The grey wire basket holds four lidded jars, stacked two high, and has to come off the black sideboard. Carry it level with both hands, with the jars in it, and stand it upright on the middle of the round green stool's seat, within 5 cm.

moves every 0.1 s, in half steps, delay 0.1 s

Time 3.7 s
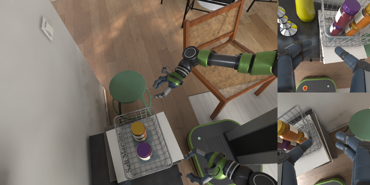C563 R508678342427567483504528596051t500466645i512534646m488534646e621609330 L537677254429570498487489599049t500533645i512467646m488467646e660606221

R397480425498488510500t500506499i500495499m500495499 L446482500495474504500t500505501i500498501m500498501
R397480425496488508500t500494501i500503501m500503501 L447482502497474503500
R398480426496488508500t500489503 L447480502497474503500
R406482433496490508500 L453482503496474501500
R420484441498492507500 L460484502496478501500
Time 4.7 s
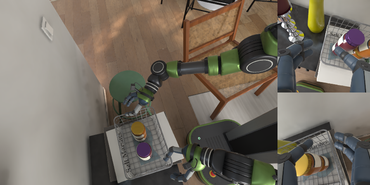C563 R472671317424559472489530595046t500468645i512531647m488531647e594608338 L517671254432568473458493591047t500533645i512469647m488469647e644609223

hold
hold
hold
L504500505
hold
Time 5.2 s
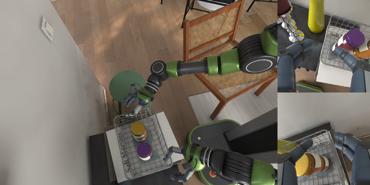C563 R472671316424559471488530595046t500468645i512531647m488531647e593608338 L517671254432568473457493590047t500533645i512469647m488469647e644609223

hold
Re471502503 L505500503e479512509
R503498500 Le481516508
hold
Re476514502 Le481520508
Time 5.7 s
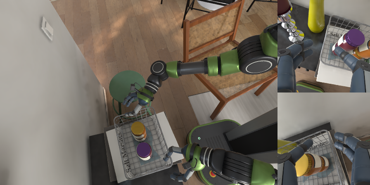C563 R471671317424559471488530595047t500468645i512531647m488531647e594609338 L517671254432568473457493590047t500533645i512469647m488469647e644610223

Re477516501 Le481524508
Re480524501 L504500502e481530508
Re480524501 Le481530508
Re480524501 Le481530508
Re480528501 Le481534508
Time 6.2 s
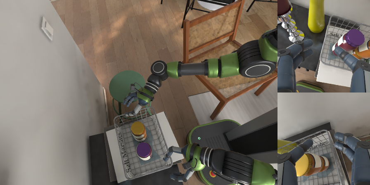C563 R472671316424559472488530595047t500468645i512531647m488531647e596614337 L517670254432568473457493590047t500533645i512469647m488469647e645615223

Re480530501 Le481536508
Re480534501 Le481540508
Re482536500 Le481542508
Re483540501 Le481544508
Re480542501 Le479546509
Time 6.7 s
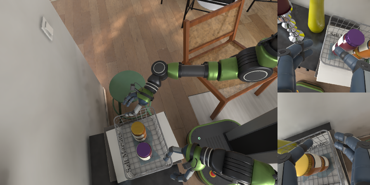C563 R472671317424559472488530595047t500468645i512531647m488531647e598622337 L517671254432568473457493590047t500533645i512469647m488469647e646622222

R503498500e480544501 Le479550509
Re480546501 Le478552511
Re480546501 L501500502e478554511
Re478548502 Le476554512
Re477548501 Le475554510
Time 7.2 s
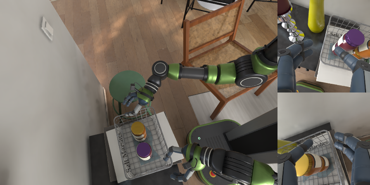C563 R472671317424559472488530595047t500468645i512531647m488531647e600632337 L517670254432568473457493590047t500533645i512469647m488469647e647632222

Re476548502 Le475556510
Re476548502 Le473556512
Re474548503 Le473556512
Re473548502 Le472556513
Re471548503 Le470556511
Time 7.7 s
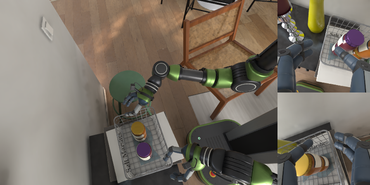C563 R472671316424559472488530595047t500468645i512531647m488531647e601643337 L517670254432568473457493590047t500533645i512469647m488469647e646643223

Re471548503 Le469556513
Re470548501 Le467556514
Re468548503 Le467556514
Re468548503 Le465556514
Re467548504 Le463556515
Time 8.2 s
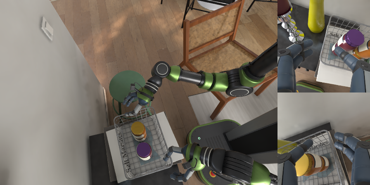C563 R472671316424559471488530595047t500468645i512531647m488531647e600654337 L517670254432568473457493590047t500533645i512469647m488469647e644655223

Re466548502 Le461556516
Re464548504 Le460556515
Re464548504 Le459556516
Re464546504 Le457556517
Re463546502 Le456554516
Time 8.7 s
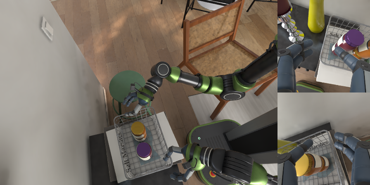C563 R472671316424559471488530595047t500468645i512531647m488531647e597665337 L517670254432568473457493590047t500533645i512469647m488469647e640667225

Re461544503 Le456552516
Re461544503 Le454552517
Re461544503 Le453552518
Re460544505 Le450552518
Re458544503 Le450550518
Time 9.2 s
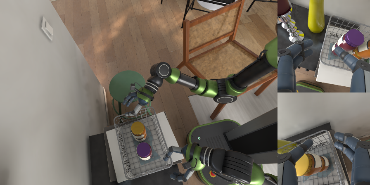C563 R472671316424559471488530595047t500468645i512531647m488531647e594676338 L517670254432568473457493590047t500533645i512469647m488469647e635678227

Re458542503 Le450550518
Re458540503 L503502500e447548518
R503502500e458540503 Le447546518
Re457540504 Le446546519
Re456540503 Le444544517
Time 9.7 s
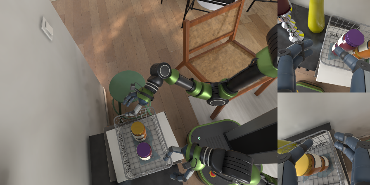C563 R472671317424559472488530595047t500468645i512531647m488531647e589686338 L517670254432568473457493590047t500533645i512469647m488469647e628689230

Re456538503 Le443544519
Re456536503 Le444540517
Re460530502 Le449534516
Re463524502 Le453528512
Re467520501 L503502500e458524511
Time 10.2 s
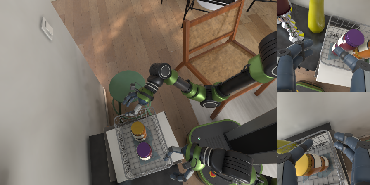C563 R472671317424559471488530595047t500468645i512531647m488531647e583695339 L517670254432568473457493590047t500533645i512469647m488469647e619698233

Re467518501 Le462520511
Re470516501 Le464518509
Re472514500 Le465516508
R503502500e474512500 Le469514507
Re476510499
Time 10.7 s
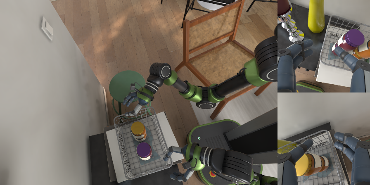C563 R472671317424559471488530595047t500468645i512531647m488531647e579700340 L517671254432568473457494590047t500533645i512469647m488469647e613703236

hold
Re480504498 Le478506502
hold
hold
hold
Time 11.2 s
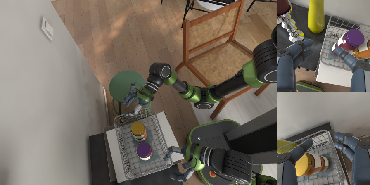C563 R472671317424559471488530595047t500468645i512531647m488531647e577702340 L517671254432568473457494590047t500533645i512469647m488469647e610705237

hold
R499510498t500505500i500495500m500495500 L503510500498500504500t500495500i500505500m500505500
R495522497 L500520500498500510500
R491540495502502499500t500505500i500495500m500495500 L496538498497500518500i500505500m500505500
R486552493503502500500t500505500i500495500m500495500 L489552496496500524500t500496500i500505500m500505500
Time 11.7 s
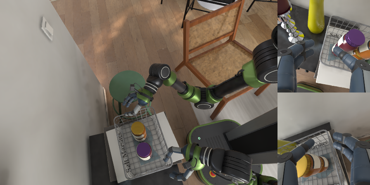C563 R471673317424559471488530595039t500471645i512527647m488527647e577702340 L517672254430566472457493590040t500529645i512472647m488472647e612706236

R484562493t500505500i500495500m500495500 L488564495498498523500t500496500i500505500m500505500
R484566493t500505500i500495500m500495500 L485570494498498517500t500496500i500505500m500505500
R485568494t500505500i500495500m500495500 L485572494499500511500t500496500i500505500m500505500
R488566495t500505500i500495500m500495500 L485572494t500496500i500505500m500505500
R489558496t500505500i500495500m500495500 L489562496t500496500i500505500m500505500
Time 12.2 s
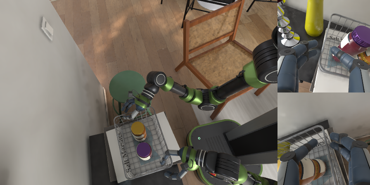C563 R467685315424559473489529595026t500478645i512521647m488521647e582704339 L513684253423556471458489590029t500524645i512479646m488479646e629709229

R492548496t500505500i500495500m500495500 L492550496t500496500i500505500m500505500
R496534498t500505500i500495500m500495500 L496536498t500496500i500505500m500505500
R499522498t500505500i500495500m500495500 L499526498t500496500i500505500m500505500
Rt500505500i500495500m500495500 Lt500496500i500505500m500505500
R502506499t500505500i500495500m500495500 Lt500496500i500505500m500505500
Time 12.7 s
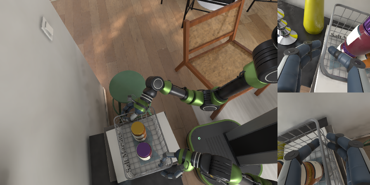C563 R465695315424559473489529595011t500486645i512514647m488514647e585705338 L511694252422555471458489590014t500518645i512486647m488486647e634709227

Rt500505500i500495500m500500499 Lt500496500i500505500m500505500
Rt500505500i500495500m500501500 Lt500496500i500505500m500505500
Rt500503500i500495500 Lt500496500i500505500m500505500
Rt500505498i500496499m500495499 Lt500496500i500505500m500501500
Rt500515492i500488494m500485494 L501502502t500496500m500500499
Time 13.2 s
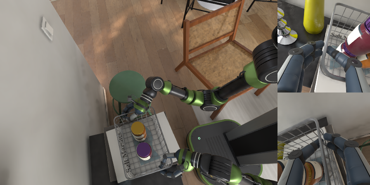C563 R465695315424559473489529595002t500491646i512508647m488514647e585705338 L511695252422555471458489590003t500512645i512493647m488492647e635709227

Rt500525484i500480489m500477489 Lt500495498i500504498m500506497
Rt500527481i500478487m500475487 Lt500484492i500513493m500516493
Lt500475484i500521487m500524487
R504498502500500500500t500526483 Lt500474483i500523487m500525487
Lt500474483
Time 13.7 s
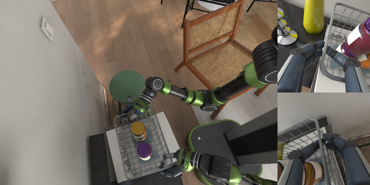C563 R465695315424559473489529595000t500494644i512506646m488512646e585705338 L511695252422555471458489590000t500509644i512495646m488493646e634709227

Lt500475484m500525487
hold
hold
hold
hold
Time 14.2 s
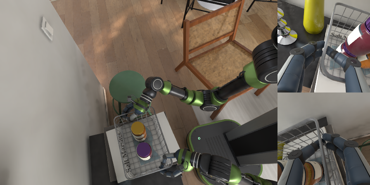C563 R465695315424559473488529595000t500493644i512506646m488512646e585705338 L511695252422555471458489590000t500509644i512495646m488493646e634709227

L507500502
hold
hold
hold
R504494502 L507496502
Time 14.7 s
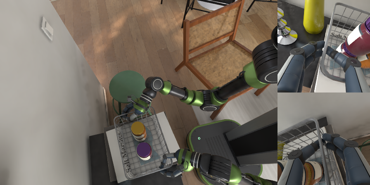C563 R465695315424559473488529595000t500493644i512506646m488512646e585705338 L511695252422555471458489590000t500509644i512496646m488493646e635709227

R504488502 L507490502
R504476502 L507478502
R503462500 L505464503
R503446500 L506448501
R506442501 L506444501
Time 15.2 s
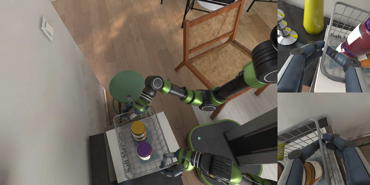C563 R465692315424560473489529595000t500494644i512506646m488512646e584705338 L511692253422556471458489590000t500509644i512496646m488493646e633709228

R508444501 L507446499
R506456501 L506458501
R506472501t500525484m500475487 L506472501
R506486501
hold
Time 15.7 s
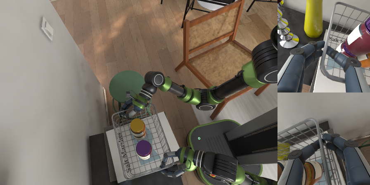C563 R465684315424559473489529595000t500494644i512506646m488512646e579703339 L511684252422556471458489590000t500509644i512496646m488493646e628709230

hold
hold
hold
hold
R507494499 L507496499
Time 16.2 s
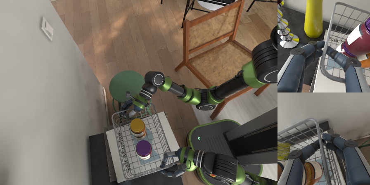C563 R465684315424559473488529595000t500494644i512506646m488512646e579703339 L511683252422556471458489590000t500509644i512496646m488493646e628709230

hold
R510494500
hold
hold
hold
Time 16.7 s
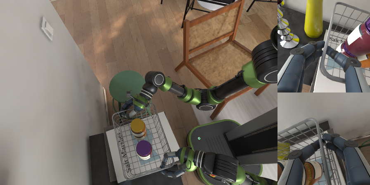C563 R465684315424559473489529595000t500494644i512506646m488512646e580703339 L511683252422556471458489590000t500509644i512496646m488493646e628709230

R504494507 L504496507
R503494516 L500496516
R500492534500502500500 L495494532501502502500
R496490552500504500500 L490492547501504502500
R493486576500506500500 L483488568501506502500
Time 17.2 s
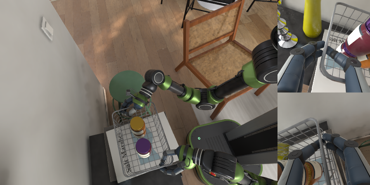C563 R465684318424560474489528595000t500494644i512506646m488512646e579703340 L510683255422556471459489590000t500509644i512496646m488493647e627709230

R491480596498508501500 L476484584500506500500
R489472613498508501500 L472476601500508500500
R487466622498508501500t500525485m500474486 L466468610501508502500
R486460628500508500500 L466462616501510502500
R486458628500510500500 L466458616501510502500
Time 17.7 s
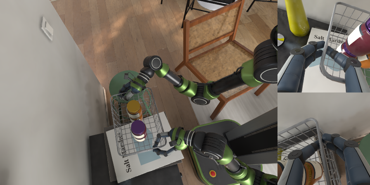C563 R462680340423559477494529596000t500493644i512506646m488512646e575701347 L504680275421556475463489592000t500509644i512496646m488493647e616707238

R486456628500510500500 L466456616501510502500
R486454628500510500500 L466456616501510502500t500475485i500522487m500525486
R486454628500510500500 L466456616501510502500
R488456627500510500500 L466458616501510502500
R488462627500510500500 L466462616501510502500
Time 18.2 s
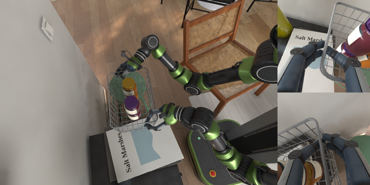C563 R457672368422560483501529596000t500493644i512506646m488512646e567694360 L495672300419556481470489595000t500509644i512496646m488493646e602699253

R488468627500510500500 L466468616501510502500
R488476627500510500500 L466476616501510502500
R488482627498510501500 L466484616501510502500
R488486624500510503500 L466490616501510502500
R488490624501510502500 L466492616501510502500
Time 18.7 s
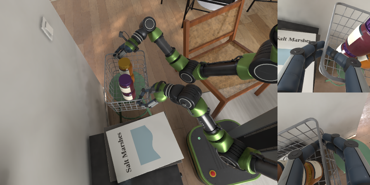C563 R454668396421560488507529595000t500493644i512506646m488512646e561684374 L487668326418556486476489596000t500509644i512496646m488493646e592689267

R488490624501510502500 L466492616501510502500
R488492624500510500500 L466492616501510502500
R488490624500510500500 L467492615501510502500
R488490621500508500500 L467492615501510502500
R490490614501508502500 L471492609503510500500
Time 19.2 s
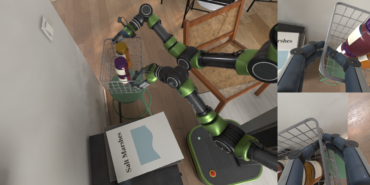C563 R450668424420560493513529595000t500493644i512506646m488512646e558672387 L478668352417556491482490598000t500509644i512496646m488493646e586675280

R491490606501508502500 L472492601503510500500
R494490588500508500500 L478492583
R499490568500506500500 L485492567501506502500
R504490543 L494490543501506502500
R506490523 L500490526
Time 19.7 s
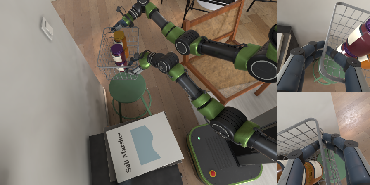C563 R447668446420560497518529594000t500493644i512506646m488512646e556654399 L471668372417556495487489599000t500509644i512496646m488493646e580655292

R508488506498502501500
R507488496
hold
hold
Lm500526485
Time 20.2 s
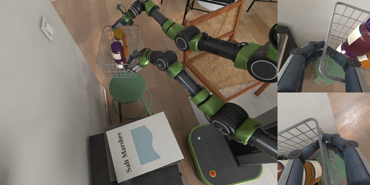C563 R447668449420560498519529594000t500493644i512506646m488512646e555649402 L470667375417556497489489599000t500509644i512496646m488493646e579650294

R511494491501500502500e483480498 L511496494e483474501
R511500491t500524486m500473485e483486498 L511502494e484480503
R509510492e483494498 L511512494501500502500e484488503
R509518492e483500501 L509520495e484496503
R509526492e483508501 L509528495e484506503
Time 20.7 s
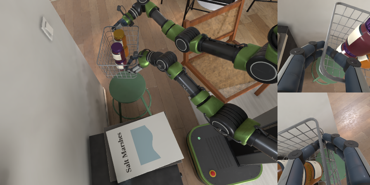C563 R447670449420559498519528594000t500493644i512506646m488512646e555651401 L471670375417556497488489599000t500509644i512496646m488493646e579651294

R509534492e484516500 L509536495e483512501
R509544492e484520500 L509544495e483518501
R509552492e484524500 L509552495e484520500
R509550492e484526500 L509552495e484522500
R511548491e484526500 L509550495e484522500
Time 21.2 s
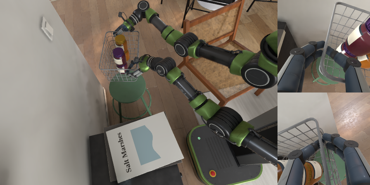C563 R447681449420559498519528594000t500493644i512506646m488512646e555660401 L470681375417556497488489599000t500509644i512496646m488493646e579660294

R511542491e484524500 L511544494e486520501
R511538491e484520500 L511538494e486518501
R509534492e484520500 L511536494e484516503
R509536492e484520500 L509538495e484516503
R509538492e484522500 L509538495e484518503
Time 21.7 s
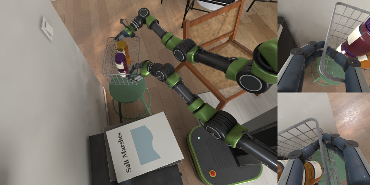C563 R447691449420559498519528594000t500493644i512506646m488512646e555671401 L471691375417556497488489599000t500509644i512496646m488493646e579671294

R509538492e484522500 L509540495e484518503
R509538492e484522500 L509538495e486518501
R509536492e484522500 L509538495e486518501
R509538492e484524500 L509538495t500476486e486520501
R509538492e484526500 L509540495e486522501
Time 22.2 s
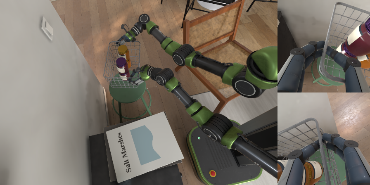C563 R447701449420559498519528594000t500493644i512506646m488512646e555681401 L471701375417556497488489599000t500509644i512496646m488493646e578681294

R509540492e486526499 L509542495e486522501
R509540492e487526500 L509542495e486520501
R509540492e487524500 L509542495e486520501
R509536492e487524500 L509538495e486520501
R509536492e487524500 L509538495e486520501
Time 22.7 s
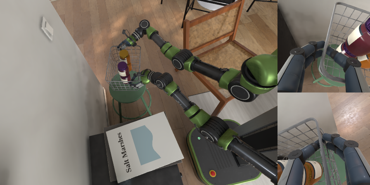C563 R447713449420559498519528594000t500493644i512506646m488512646e555691401 L471712375417556497488489599000t500509644i512496646m488493646e578692294

R509536492e487524500 L509538495e486520501
R509534492e487522500 L509536495e486518501
R509536492e487522500 L507538496e486518501
R508536494e487524500 L507538496e486520501
R508540494e487528500 L507542496e486524501
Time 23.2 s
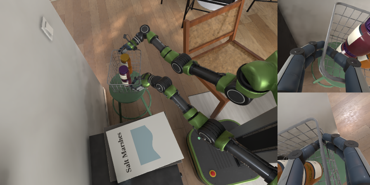C563 R447722449420559498519528594000t500493644i512506646m488512646e555701401 L471722375417556497488489599000t500509644i512496646m488493646e578701294

R508542494e487530500 L507544496e486528501
R509544492e487532500 L509546495e487528500
R509536492e487528500 L509538495e487524500
R509536492m500472484e489526499 L509538495e487522500
R508532494e487524500 L507534496e487520503
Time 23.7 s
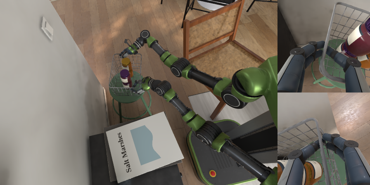C563 R447733449420560498519529594000t500493644i512506646m488512646e555712401 L471733375417556496488489599000t500509644i512496646m488493646e578712294

R508538494e487528500 L507540496e487524503
R508540494e487530500 L507542496e488526502
R508538494e489530499 L507540496e488526502
R508538494e489530499 L507540496e488526502
R508538494e489530499 L507538496e488526502
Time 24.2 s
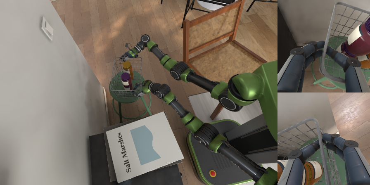C563 R447744448420560498519528594000t500493644i512506646m488512646e555722401 L471743375417556496488489599000t500509644i512496646m488493646e578722294

R508538494e489530499 L507540496e488526502
R508536494e489530499 L507538496e488526502
R508530494e489528499 L507534496e488524502
R508524494e489526499 L507526496i500523487m500527484e488522502
R508516494e489516499 L507516496e488512502
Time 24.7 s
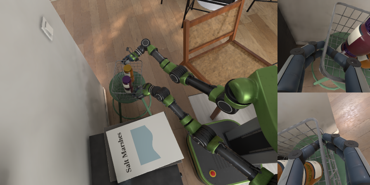C563 R447753448420560498519529594000t500493644i512506646m488512646e555732401 L471753374417556496488489599000t500509644i512496646m488493646e578732294

R508506494e490504500 L506506498e488500502
L506498498
hold
hold
hold
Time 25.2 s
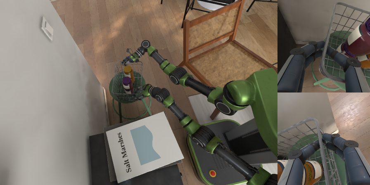C563 R447756448420559498519528594000t500493644i512506646m488512646e554737402 L471756374417556496488489599000t500509644i512496646m488493646e578737294

Rt500523487
R508492494 L507494496
R508494494 L507496496
R508496494e489488499 L507498496e490484500
R508498494e490490500 L507498496e488486502
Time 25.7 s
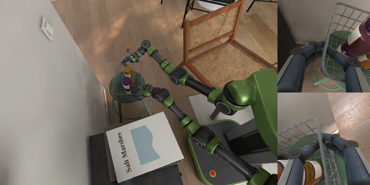C563 R447756448420559498519528594000t500493644i512506646m488512646e554737402 L471756374417556497489489599000t500509644i512496646m488493646e578737294

R506498495e490492500 L509500498e488488502
R506498495e489492499 L507500499e488488502
R506498495e489492499 L507502499e488488502
R508500494e489494499 L506502498e488490502
R508502494e489494499 L507502496e487492503
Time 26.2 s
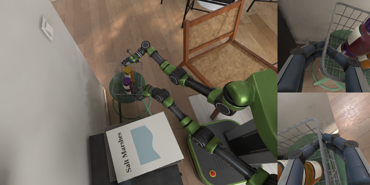C563 R447758448420559498519528594000t500493644i512506646m488512646e554738402 L471758375417556496488489599000t500509644i512496646m488493646e578739294

R508502494e489496499 L507504496e488494502
R508504494e489496499 L507508496e488494502
R508490494500500500500e490486498 L506494495e492484499
hold
hold
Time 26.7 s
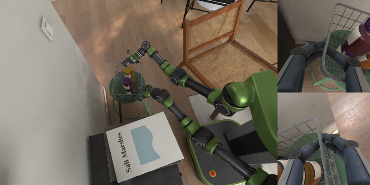C563 R447759448420559498519528594000t500493644i512506646m488511646e554740402 L471759374417555497489489599000t500509644i512496646m488493646e578741294

L507494496
hold
Rt500522488i500480489m500473485 Lt500478488i500522487m500526485
R505498496t500511495i500490496m500486494 L506500498t500489495i500511495m500513494
R506500495t500499500i500500501m500500501 L505502496t500501500i500500501m500500501
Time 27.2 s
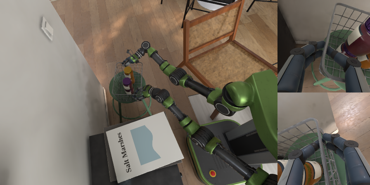C563 R447759448420559498519528594000t500493644i512506646m488511646e554740402 L471758374417556497489489599000t500509644i512496646m488493646e578740294

R506500495t500498500i500502500m500502500 Lt500501500i500498500m500498500
R506498495t500497499i500502499m500502499 L505500496t500502500i500497500m500497500
R505492496t500497500i500503499m500503499 L505494496t500503500i500497499m500497499
R505480496t500490500i500510499m500508499 L505484496t500510500i500488499m500490499
R506456498t500485501i500516500m500514500 L507458496t500518501i500480500m500483500
